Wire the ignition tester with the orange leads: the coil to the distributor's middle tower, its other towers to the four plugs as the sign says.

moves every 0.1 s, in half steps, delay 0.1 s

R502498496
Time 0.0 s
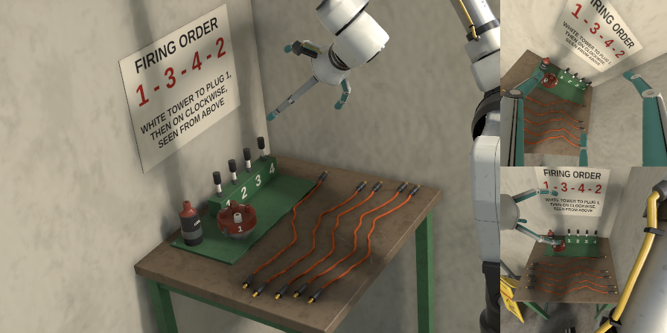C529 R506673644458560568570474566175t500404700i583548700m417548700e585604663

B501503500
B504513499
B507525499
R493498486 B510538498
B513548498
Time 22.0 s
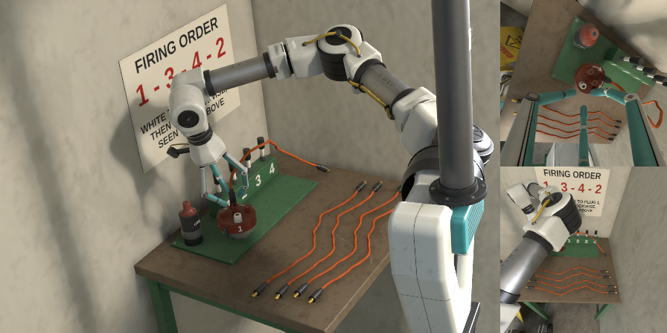C529 R458741653516596524560471575034t500477700i520512700m480512700e534656648

R535504438459498526500
R535512442459498526500e600538537
R533520448459498526500
R534528452459498528500
R532534456459498528500
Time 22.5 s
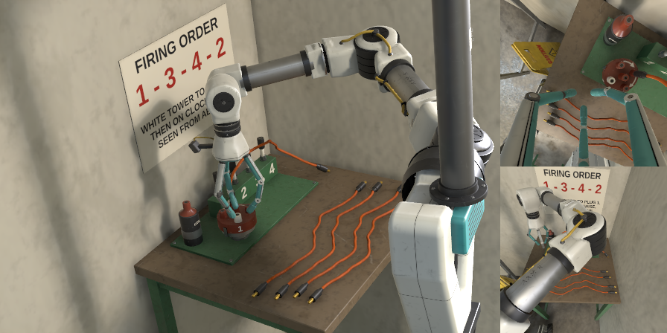C529 R464743639497600496561505579034t500477700i520512700m480512700e554662656

R530540458459498528500
R530544460459498528500
R530546460459498528500
R530546460461498528500
R530546460461498528500
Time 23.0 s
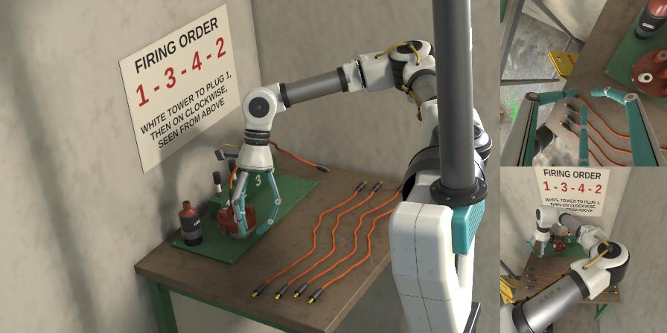C529 R469751629478592467555540574034t500477700i520512700m480512700e573675660

R526548463462498530500
R524554467462498530500
R523560473463498528500
R517564481467500526500
R511564489473500521500
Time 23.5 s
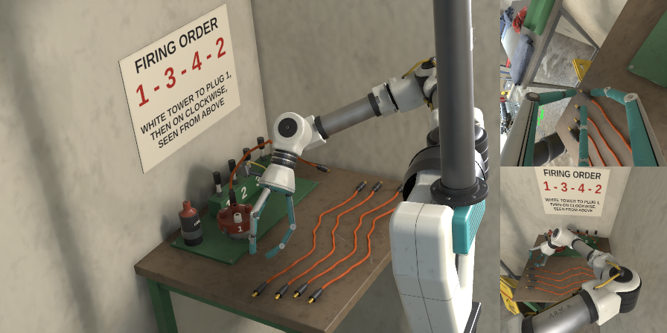C529 R473761620462573443542568560034t500477700i520512700m480512700e587685659

R508558494479500517500
R504544498485500513500
R502528496490500509500
R502514498
hold
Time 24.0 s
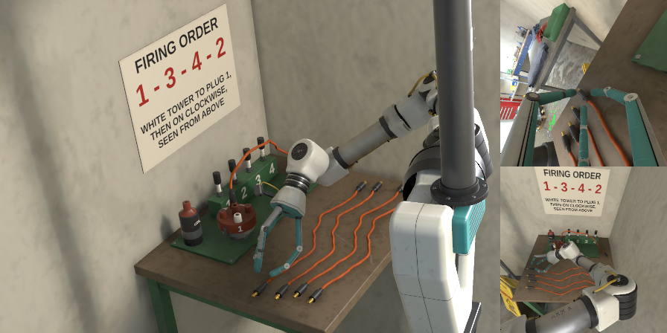C529 R474772618454558433533581548034t500477700i520512700m480512700e589691658

hold
hold
R501502490
R501506484e498500500
R503516474e494502500
R502524470e492504500
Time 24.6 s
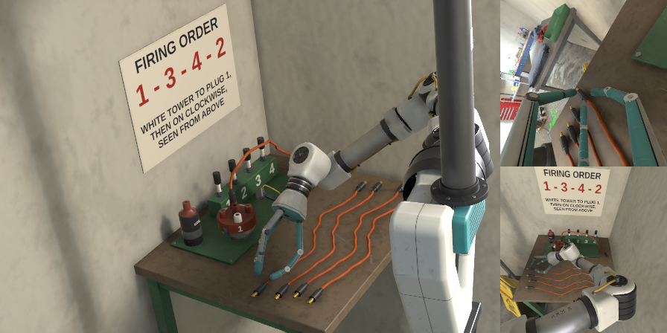C529 R474773617453558433533582547034t500477700i520512700m480512700e589692658

R503530474
R503532482
R501526490
R502522492500500500500
R500518492t500505500i495502501m504502501
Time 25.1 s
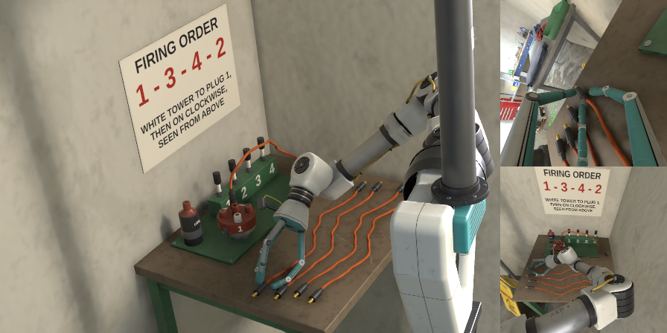C529 R474778614453558433533582547031t500477700i520508699m481508699e588693658

hold
Rt500505500m505505502
R500512492t500505500i495505501m505505501
Rt500505500i495505501m506505501
Rt500500499i495504501m506505501
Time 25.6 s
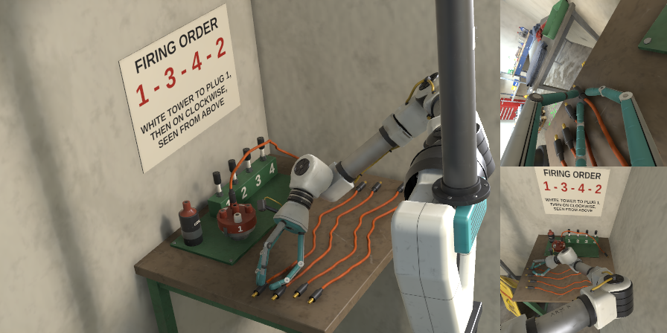C529 R475779614454557433533582547021t500482700i515501698m483501698e587694658

Rt500500499i495504501m506505501
Ri495504501m506504501
Rt500499500i500507501m506504501
Rm506504501
Ri498506501m502506501
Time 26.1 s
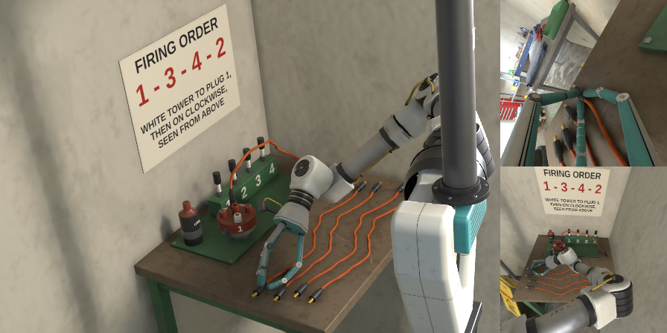C529 R474779614453557433532582547014t500481699i511499698m489499699e587694658

Rt500505499i493503500m506504499
Rt500509497i488500497m511501496
Rt500512497i485499496m515499495
Rt500511497
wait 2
R502502496502500498500
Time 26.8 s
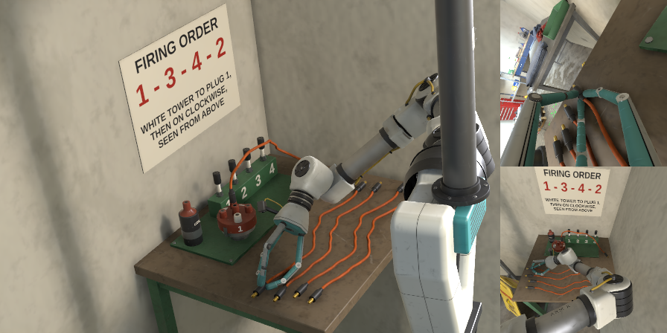C529 R474779613453557433532582547012t500482699i510499698m491498698e587694658

R502496496506500500500
R502484498514500499500
R502472498520498499500t500508498i485497495m514497495
R502456502530496498500
R502444504536496498500m514494494
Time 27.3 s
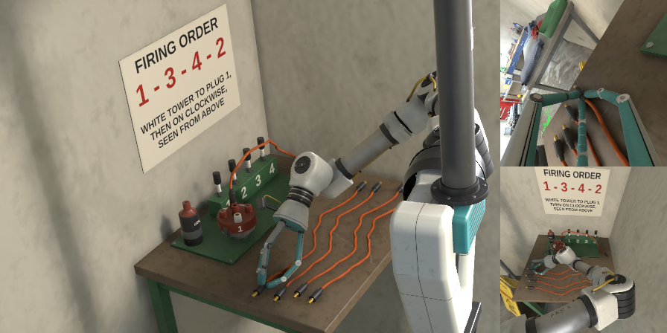C529 R474777614453562437532578553010t500485698i510502699m491501699e588692658

R504440508542494498500
R505440512546494496500i485494494
R503442514548492496500t500505498
R503444516550492493500
R501446518550490491500i485493494
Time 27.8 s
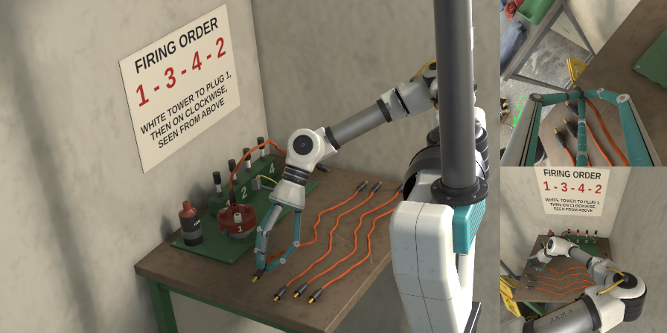C529 R475767617457580457531557576010t500485698i510502699m491500699e591684658

R499446522550490491500t500505499m515495494
R496446530548490490500e468464506
R494444536548490490500i484493493e460462504
R490444545547490488500e454462504
R487444549547490486500e450462503
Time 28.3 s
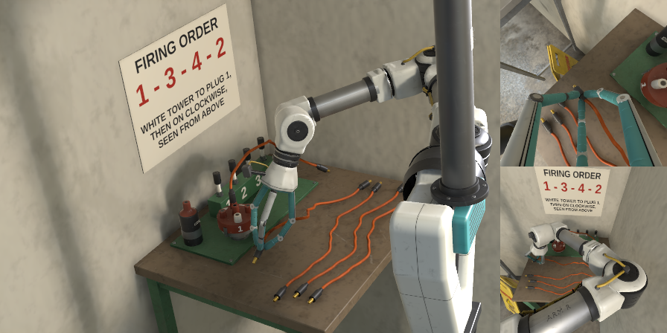C529 R475757625465592484527526593010t500484698i510501699m491500699e586677659

R483444553547488484500i485494494e442458501
R481444553545488482500
R481446555545488482500
R481448555545488480500
R483452557545488480500
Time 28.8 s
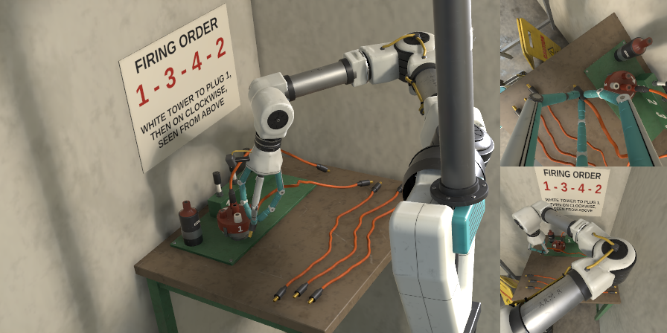C529 R472746639477596513520492598010t500484698i510501698m491500699e574668659

R481456561543488478500
R481466567543488476500
R482476571543490476500
R482490573541490476500e441474485
R484500573539490476500
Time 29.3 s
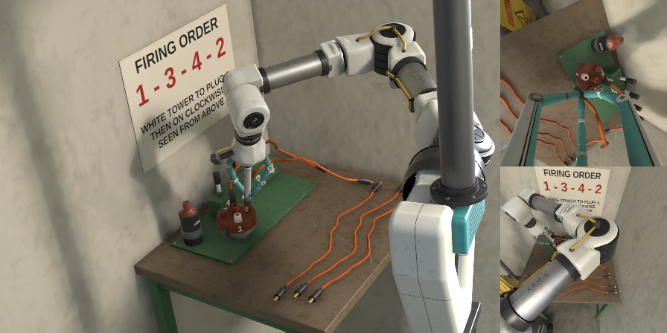C529 R469739655490591540508460592010t500484698i510501698m491500699e560661657

R487508565533492478500t500505499i485493493m515496494
R491516551525494483500
R494520534517496489500
R497520520
R498516508506498498500
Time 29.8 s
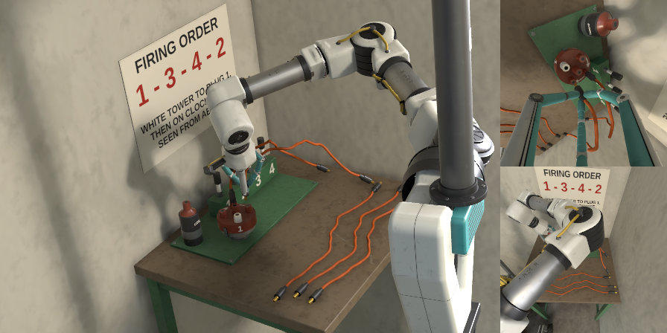C529 R467742668499582557497443582010t500484699i509501698m491500699e550658655

R500510500
hold
R502502496
hold
R502498498
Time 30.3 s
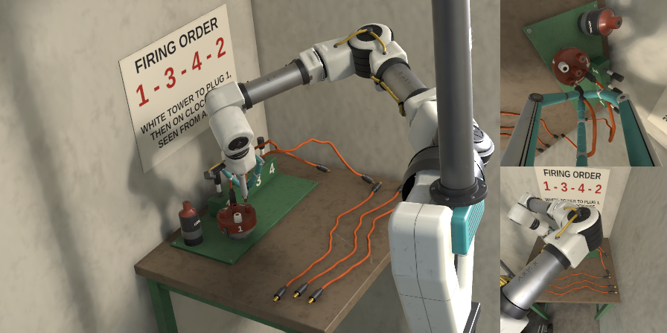C529 R467744669500581558496442581010t500484699i509501698m491500699e549659654

Ri486493494m516497494
hold
hold
hold
hold
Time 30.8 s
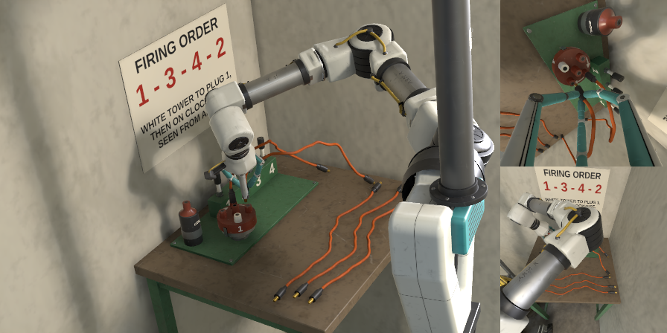C529 R467744669499581558496442581011t500484699i510501698m491500699e549659655

hold
hold
hold
hold
hold
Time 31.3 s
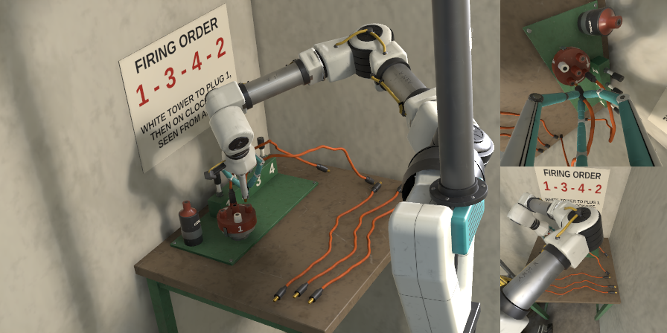C529 R467744669499581558496442581011t500484699i510501698m491500699e549659655

Rm517497494
hold
hold
Ri486493495
hold
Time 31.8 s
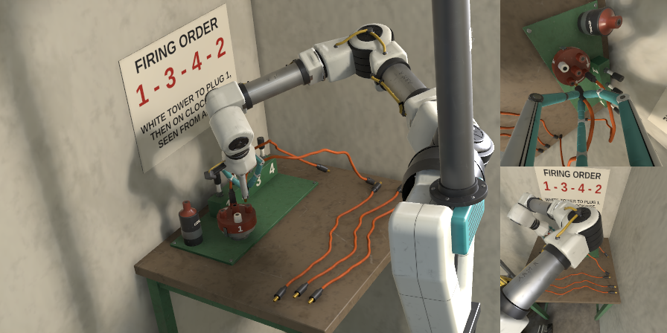C529 R467744669499581558496442581011t500484699i510500698m491500699e549659655

hold
Rm517497493
Ri486493494
R500498496500500498500
R498498498498500492500m516497494
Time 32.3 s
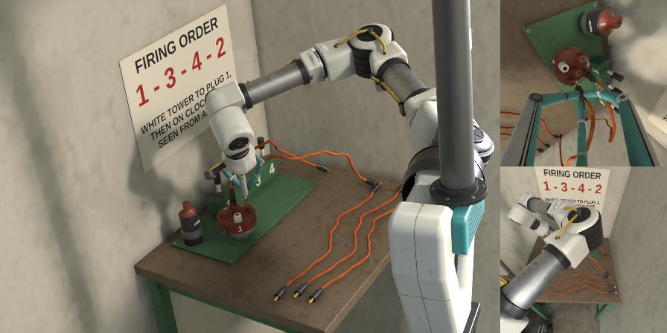C529 R467744669499581558496442581011t500484699i510500698m491500699e549659655

R496500498497500486500
R494500498495500482500
R494500496495500482500
hold
hold
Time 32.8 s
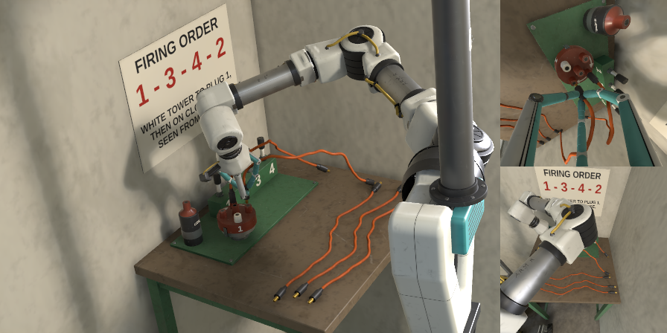C529 R467744669508583555491445583011t500484699i510500698m491500699e544659653

R502496498500500498500
R502496498
hold
hold
hold
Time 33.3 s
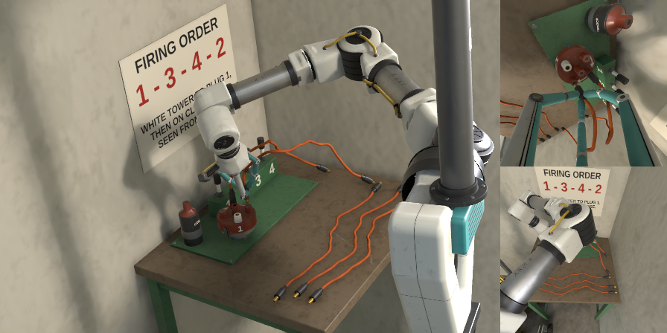C529 R467744669509583555490446583011t500484699i510500698m491500699e543659653

hold
hold
hold
hold
hold
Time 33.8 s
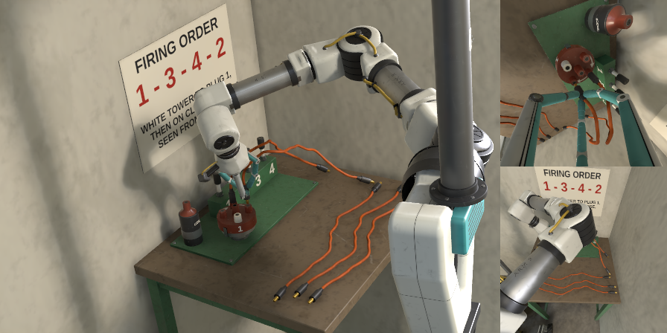C529 R467744669509583555490446583011t500484699i510500698m491500699e543659653

hold
hold
hold
hold
R500500498
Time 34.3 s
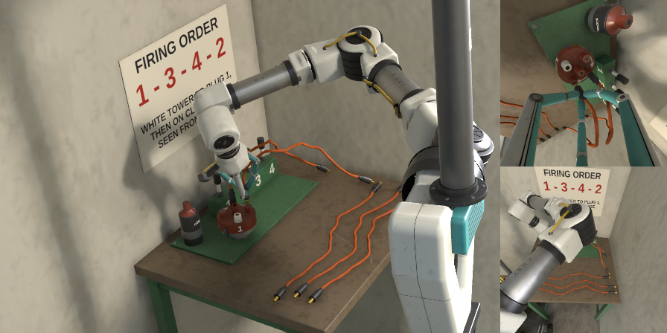C529 R467744669509583555490446583011t500484699i510500698m491500699e543659653

R500502498
R500506498
R500508498
R502510498
R502510498
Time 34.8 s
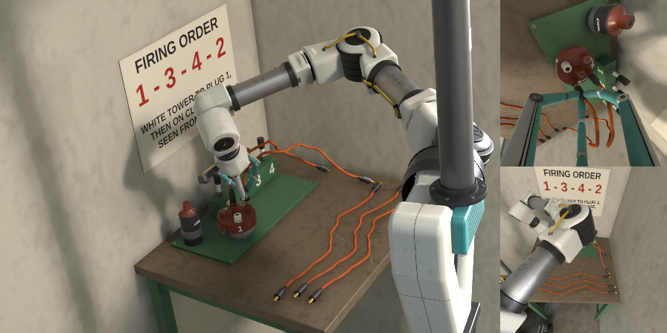C529 R466746670509583555490446583011t500484699i510500698m491500699e542660653

R502508496
R502504496
hold
R500502498
hold
